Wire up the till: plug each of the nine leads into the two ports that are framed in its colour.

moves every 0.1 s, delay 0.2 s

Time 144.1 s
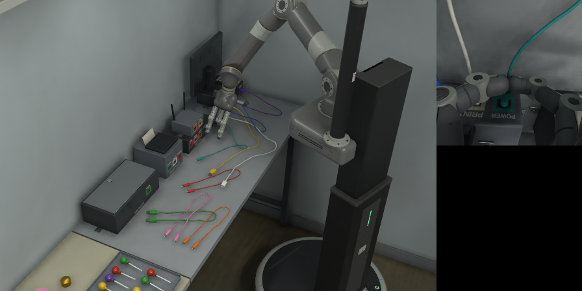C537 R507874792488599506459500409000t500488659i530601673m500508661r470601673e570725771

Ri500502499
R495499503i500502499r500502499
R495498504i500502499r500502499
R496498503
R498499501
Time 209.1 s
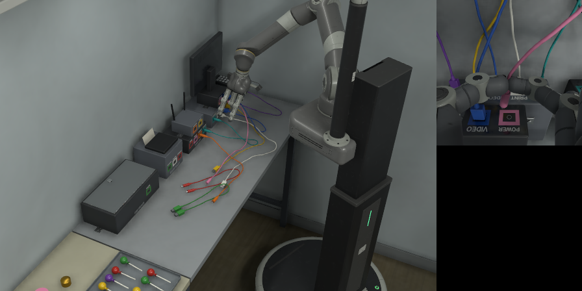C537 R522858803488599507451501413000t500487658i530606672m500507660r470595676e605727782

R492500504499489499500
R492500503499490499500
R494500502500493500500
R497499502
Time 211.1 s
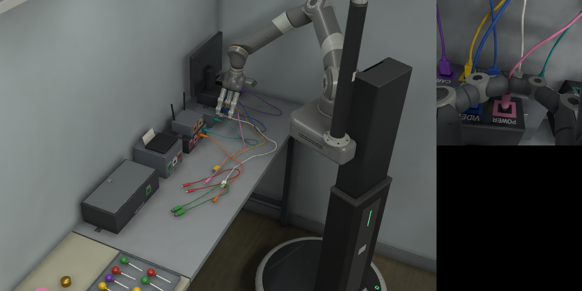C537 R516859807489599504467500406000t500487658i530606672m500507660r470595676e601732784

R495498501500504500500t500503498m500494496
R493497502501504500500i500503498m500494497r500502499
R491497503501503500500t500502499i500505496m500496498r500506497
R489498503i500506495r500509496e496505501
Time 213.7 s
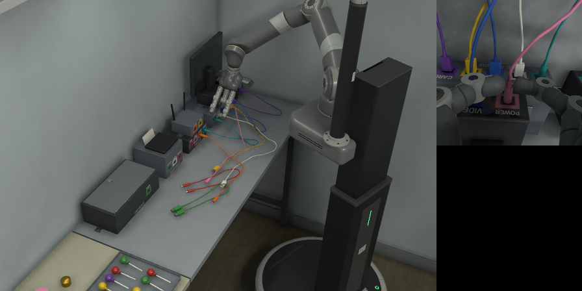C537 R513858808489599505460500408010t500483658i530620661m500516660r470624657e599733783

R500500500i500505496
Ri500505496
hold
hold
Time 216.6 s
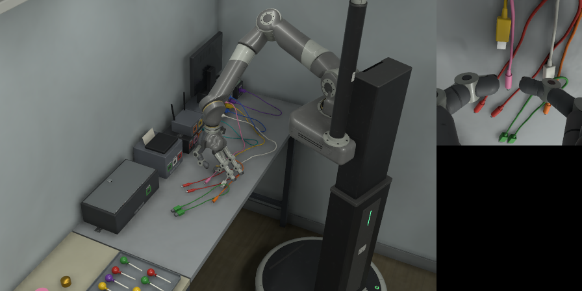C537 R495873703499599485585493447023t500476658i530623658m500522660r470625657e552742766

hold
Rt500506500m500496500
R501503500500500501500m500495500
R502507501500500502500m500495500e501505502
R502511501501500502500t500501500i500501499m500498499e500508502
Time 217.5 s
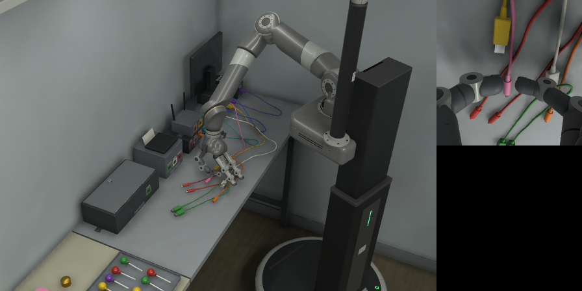C537 R495878703496599485585495447012t500481658i530623659m500517659r470623658e551746766

R500505501t500503499i500502498m500497499r500498502
Rt500501501i500505496m500501501r500501499
R500500500
Rt500503501i500505495m500497501
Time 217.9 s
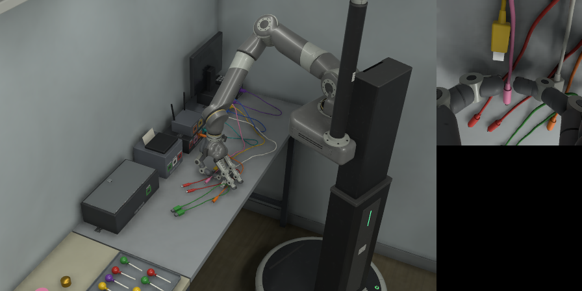C537 R495882703495599486585496447010t500481657i530619662m500515659r470624658e550748766

Rt500505500m500496500
Rt500505500m500495500
Rt500504500m500495500
Rt500504500m500495500
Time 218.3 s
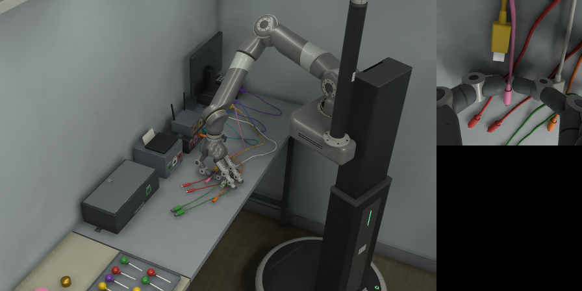C537 R495882703495599486585497447005t500484658i530621661m500513660r470624657e550748766

Rt500504500
R500499500t500500499m500499499
R500495500t500502498i500504496m500495497r500498502
R500490500t500503498i500501499m500494497r500493506
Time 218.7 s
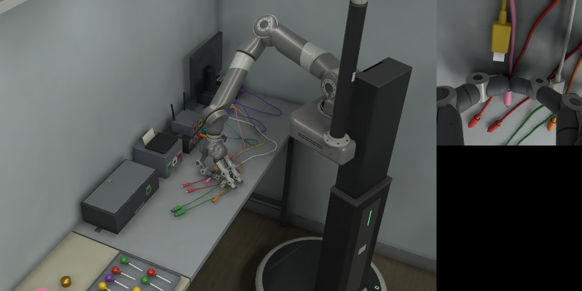C537 R495882703495599486585497447000t500488658i530619662m500509661r470625657e550748766

R500487500i500499501m500494497r500493506
R500488500t500504498i500497502m500494497r500492506
R500493500i500496503m500493496r500492506
Rt500504498i500495503m500492496r500492506
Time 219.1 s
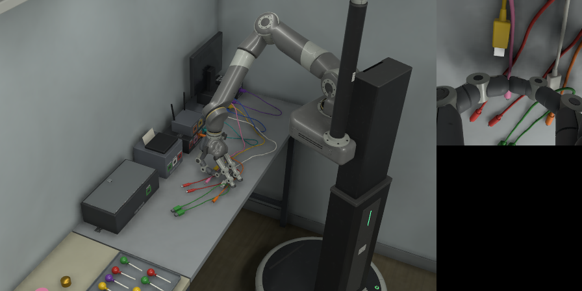C537 R495878703495599486585497447000t500488658i530617664m500507660r470619662e551745766

Ri500497502r500492505
Ri500499501r500492505
R500499500t500501500i500501500m500498499r500492505
R500495500t500501499i500505497
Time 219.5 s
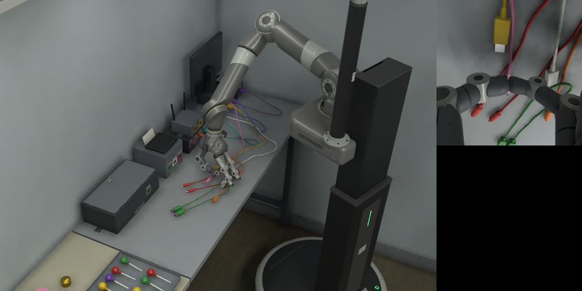C537 R495876703495599486585497447000t500488658i530607671m500507660r470610668e551743766

R500490500t500500499i500506496r500499500
R500484500i500506495m500498498r500504497e506491502
R500480500i500505496r500506496e507488502
R500482500i500504497r500505497e506488501
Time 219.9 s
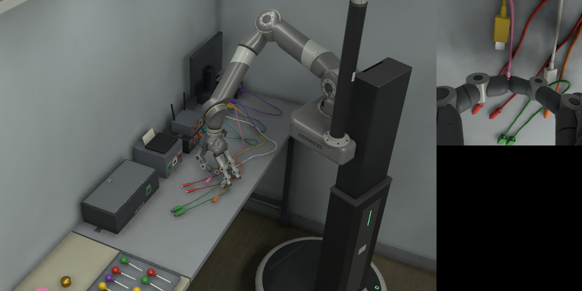C537 R495874703495599486585497447000t500488658i530610669m500508660r470603673e552742766

R500487500m500498499r500504498e504491500
R500493500i500505496e502496500
Rr500501499
hold
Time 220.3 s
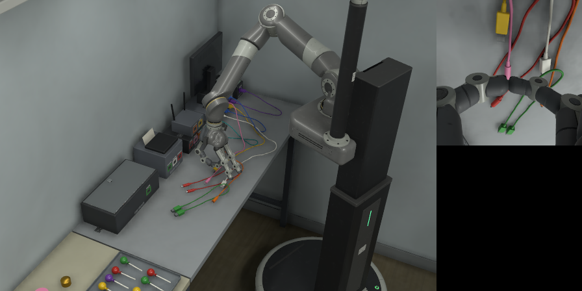C537 R495867703495599486585497447000t500487657i530613667m500508660r470609669e555737766

hold
R500504499t500500499i500505496m500500499r500502499
R500507499500500499500t500495500i500509493m500506500r500507495
R499512498499500498500t500489501m500513501r500512491
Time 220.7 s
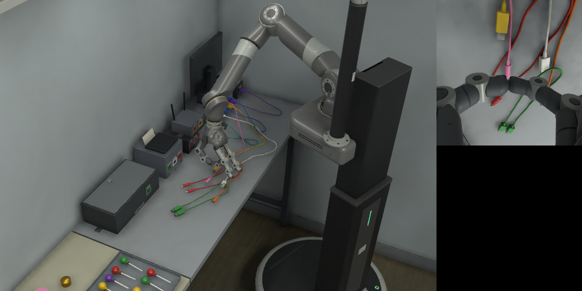C537 R495866703495599486585497447000t500487657i530612667m500508660r470610668e555737766

R498514498499500498500t500488501i500506495m500514501r500512491
R498513499i500505495r500509493
R500509499499500499500i500505496
R500504499
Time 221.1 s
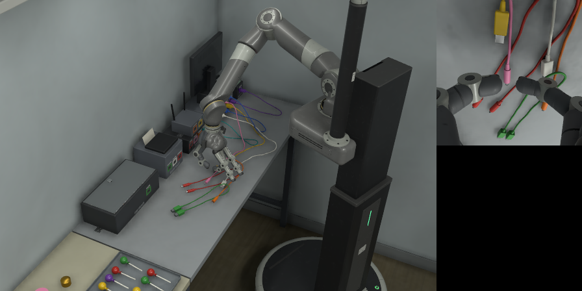C537 R494872702498599485585494447020t500478658i530620661m500520660r470623658e552741766

Rt500499500
R500500500t500501500
Rt500501500
Rt500505500m500495499
R501504501
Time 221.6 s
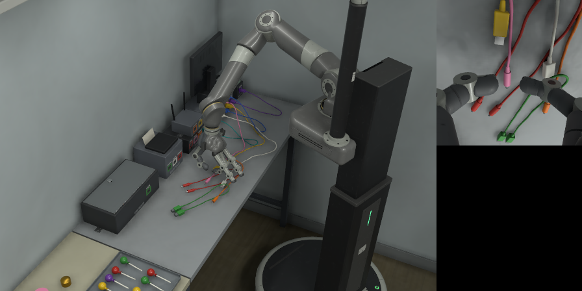C537 R494873702499599484585493447025t500475658i530625657m500523660r470625657e551743766

R502508502501499500500t500504500m500495500
R502513503t500503500m500496500e498510501
R502517503500499500500t500499500m500499500
R502516502t500501499i500497503m500496498r500498502
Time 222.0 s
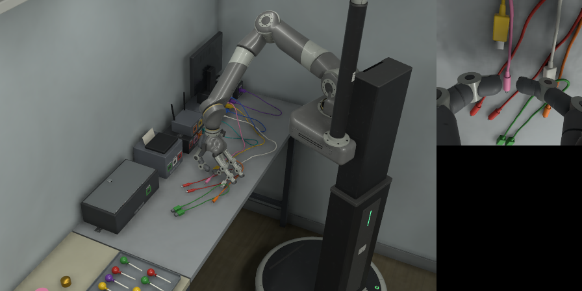C537 R495876703499599485585493448016t500479658i530625657m500518660r470625657e551744766

R501512501t500499500i500499500m500499500r500499500
R500508500t500501499i500498501m500497499r500499501
R500505500t500502500i500501499m500501501r500502498
Ri500503497m500498500r500502498
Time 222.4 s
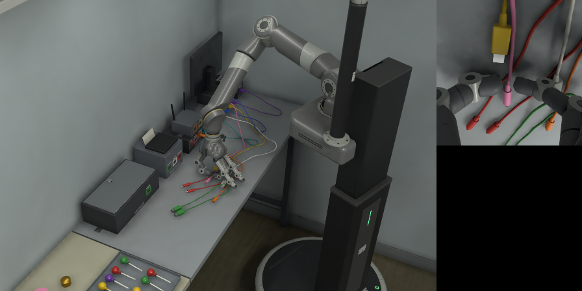C537 R495882703499599485585493448013t500480657i530622659m500515659r470622659e550749766

Ri500505495m500501501r500503497
R501501500t500503501m500497501
Rt500504501m500496501
Rt500504501m500495500
Rt500504501m500495500
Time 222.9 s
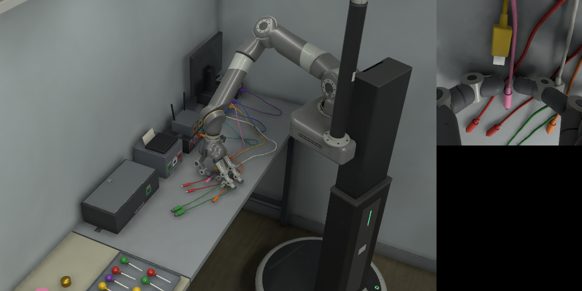C537 R495883703499599485585493448009t500482657i530619662m500515660r470621660e550749766

Rt500504501m500495500
Rt500504500m500495499
Rt500504500m500494499
Rt500501499m500497498r500503497
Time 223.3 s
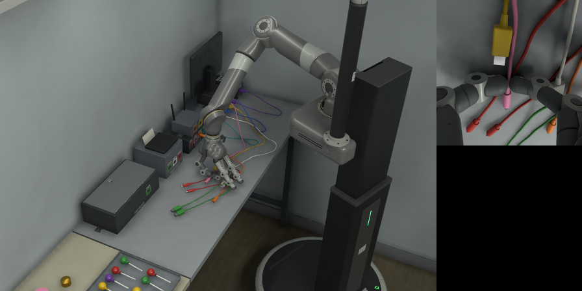C537 R495883703499599485585493448000t500486658i530619662m500510661r470621660e550749766

Rt500503498i500504497m500494496r500501499
Rt500505497i500499500m500491495r500497502
R500500500i500495504m500490495r500494505
R501496500i500492506m500491495r500493505
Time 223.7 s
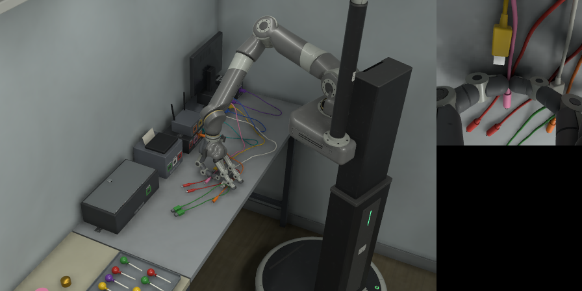C537 R495883703499599485585493448000t500487658i530620661m500509661r470621661e550749766

R501491500i500492506r500495504
R500487500t500504498i500492505m500493496r500496503
R499487500t500503498i500492505m500495497r500495503
R499492500t500502499m500496498r500500499
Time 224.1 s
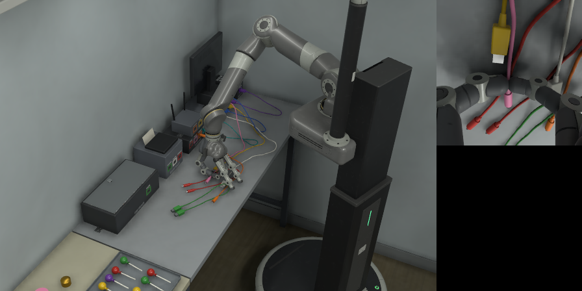C537 R496881703499599485585493448000t500487658i530613666m500508661r470612667e550748766

Ri500496502r500503498
Ri500499500r500499500
Ri500501499m500495497r500498501
Rr500500499
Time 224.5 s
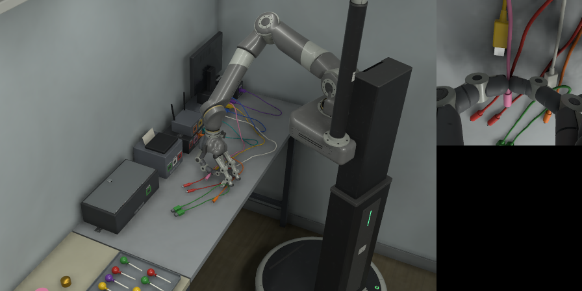C537 R495878703499599485585493448000t500487658i530605671m500508661r470610668e551745766

R500501500i500502499r500499500
R500504500501500500500
R500508500502500500500
R500510499503499500500t500499499i500505497m500500498r500504498
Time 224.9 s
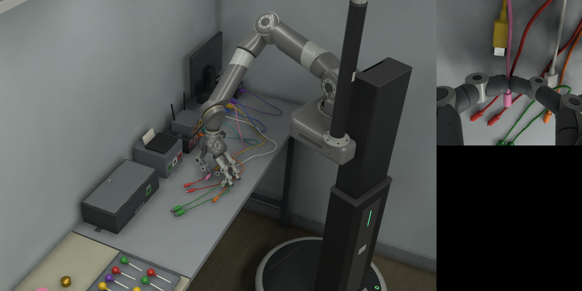C537 R495878703499599485585493448000t500487658i530606670m500508661r470609669e551745766

R500509500t500494500i500512492m500508499r500511493e494506496
R500506500501500500500t500490500i500515489m500512499r500514490e498504499
Rt500491500i500512490m500512500r500512490e500501500
Ri500507494m500507500
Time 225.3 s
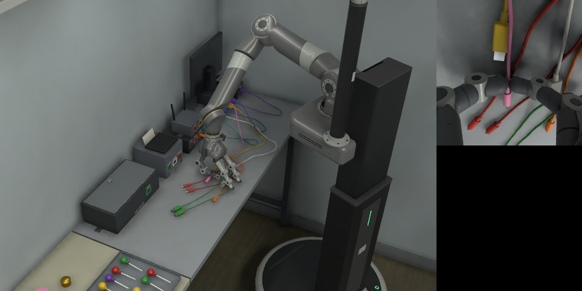C537 R495882703499599488586494449002t500485658i530612667m500510660r470613667e548747764

hold
R499498498
R498497496
R496498492
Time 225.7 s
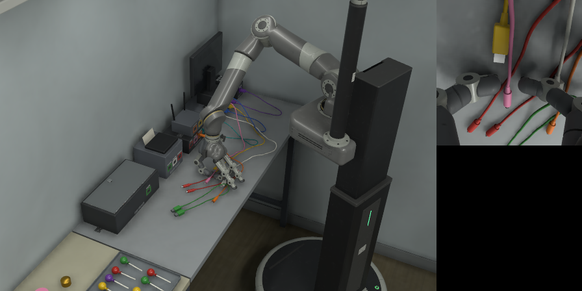C537 R495882703499599488586495448021t500477658i530624657m500521660r470624657e548747764

R494499490
R497500489
R502500490
R507500491e499502500
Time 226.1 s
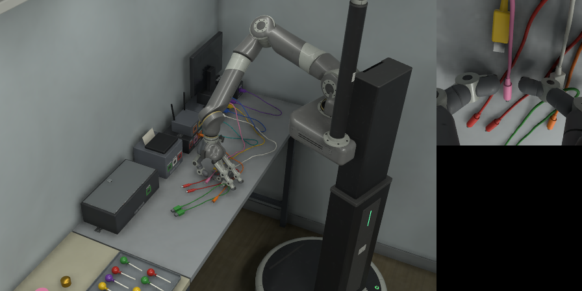C537 R494881700499599488586495448022t500477658i530625657m500521660r470625657e546747762

R510499493
R510498496
R508495499t500499500m500501500
R505488504
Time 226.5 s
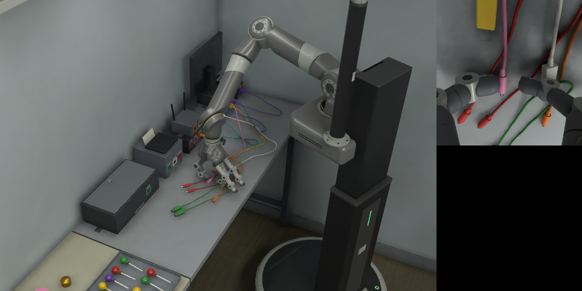C537 R496881696499599488585495448022t500476658i530625657m500521660r470625657e545747761

R503483510
R502483512
R501487510
R500492506
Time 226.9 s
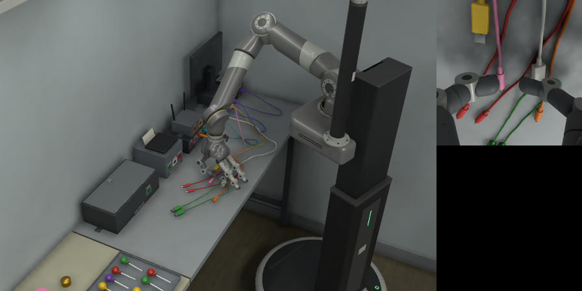C537 R498877698499599488585495448023t500476658i530625657m500522660r470625657e548743763

hold
hold
hold
R499506499499497500500t500505500m500495500
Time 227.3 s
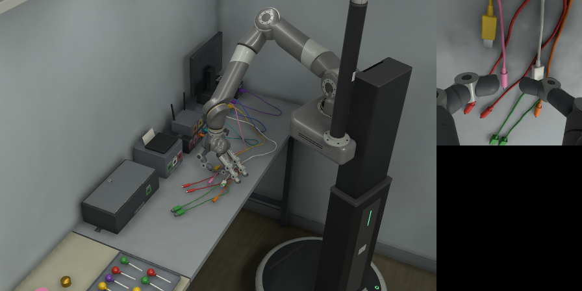C537 R499873701499599488586495448023t500476658i530625657m500522660r470625657e550740764

R497512499499494500500
R496516499498492500500t500505500m500495500
R496517499498491500500t500500499m500499500r500500501e497519502
R498515498498494500500t500501499i500496504m500496498r500497503
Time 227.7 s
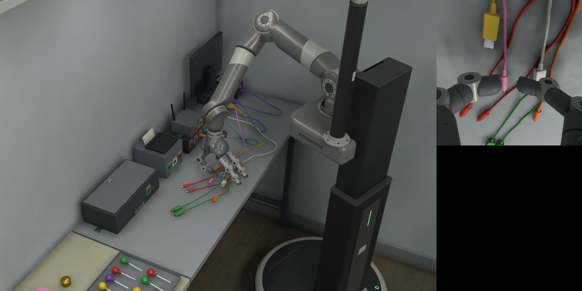C537 R498876701500599487588494454016t500480658i530625657m500518660r470625657e549742764

R499511500t500498500i500499500m500499500r500500501
R500507502t500501500i500498501m500497499r500498502
R501504503t500502501i500502498m500500501r500501499
R502504503t500501500i500501499m500499500
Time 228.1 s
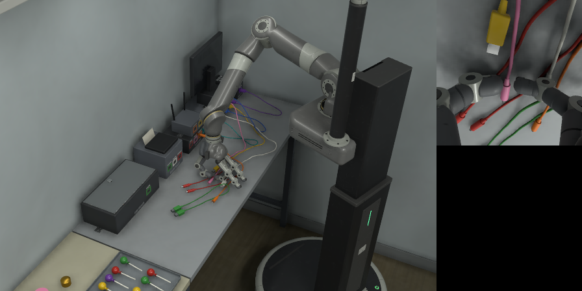C537 R497882700501599485592493460012t500480657i530622659m500516659r470624657e548749764

Rt500502500i500497503m500496499r500498501
R502503502t500500502i500501499m500501501r500503497
hold
Rt500503502m500496501r500506495
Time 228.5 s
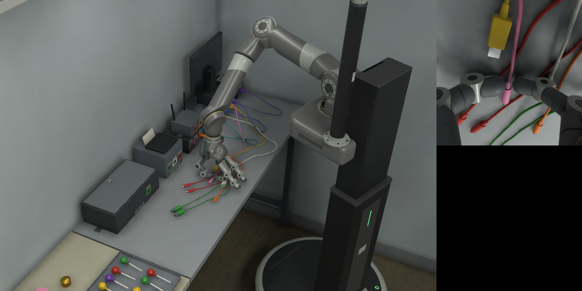C537 R497883701501599485592493460008t500483656i530622659m500513659r470619662e548749765

Rm500495500
Rt500503502m500495500
Rt500497502m500495500
Rm500495500
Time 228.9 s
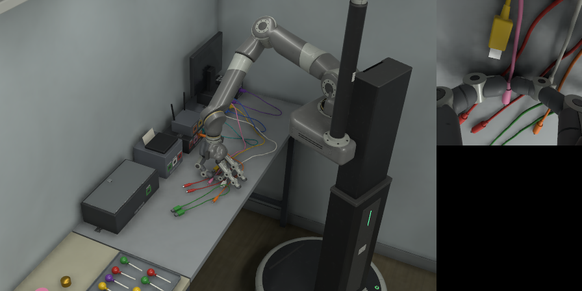C537 R497883701501599485592493460002t500485656i530624657m500511660r470624658e548749765

Rt500499501m500499499
Rt500502500i500498502m500497497r500499501
Rt500504500i500495505m500494496r500495504
R501500500t500504499i500493506m500493496r500491508
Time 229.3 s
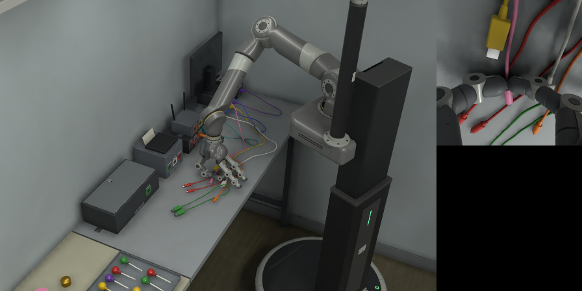C537 R497883701501599485592493460000t500485656i530624657m500508660r470624657e548749765

R502494500i500492506
R502490500t500504499i500492506r500492506
R500487500t500504499i500492506m500493496r500492506
R500490499500499500500i500492505r500492505
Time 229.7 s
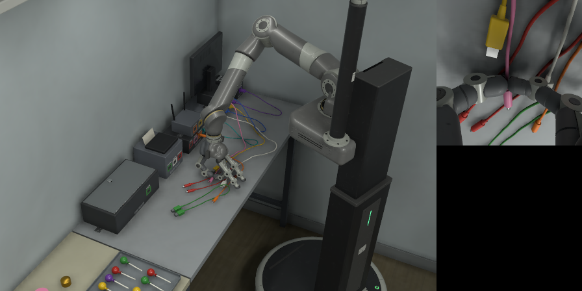C537 R497881701501599485591493460000t500486657i530616664m500507659r470616664e549748765

Ri500492505r500493504
R500499500t500504498i500492505
Ri500492505r500494503
Ri500492504r500493504
